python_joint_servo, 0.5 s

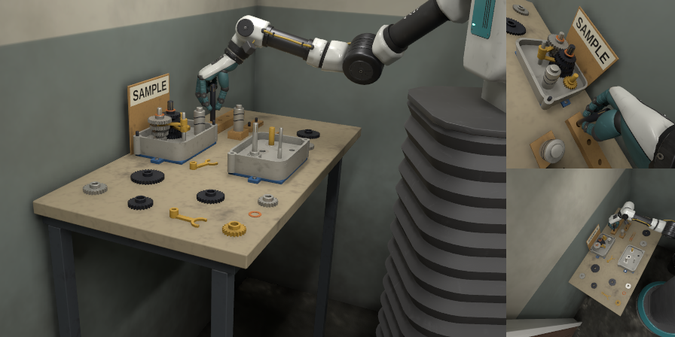R joints 35 36 67 43 -70 -21, 572 -493 880, -1 0 -100, 99 13 -1, 7, tips 16 34 125, 24 56 126, 7 57 125, -10 42 56, -22 42 51. Torso joints 359. Base. Camera 462 963 1261, 0 -93 -36, -100 -1 4
arm.servo_j([0.618, 0.622, 1.172, 0.752, -1.223, -0.375])
arm.gripper.move(0.007)
arm.move_thumb(0.016, 0.034, 0.125)
arm.move_index(0.024, 0.056, 0.126)
arm.move_middle(0.007, 0.057, 0.125)
arm.move_ring(-0.010, 0.042, 0.056)
arm.move_little(-0.022, 0.042, 0.051)
torso.move(0.359)
base.move(0.000, 0.000, 0.000)

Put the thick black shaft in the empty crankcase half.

arm.servo_j([0.432, 0.624, 1.607, 0.794, -1.480, -0.068])
arm.gripper.move(0.000)
arm.move_thumb(0.016, 0.042, 0.122)
arm.move_index(0.023, 0.051, 0.124)
arm.move_middle(0.006, 0.053, 0.123)
arm.move_ring(-0.011, 0.042, 0.056)
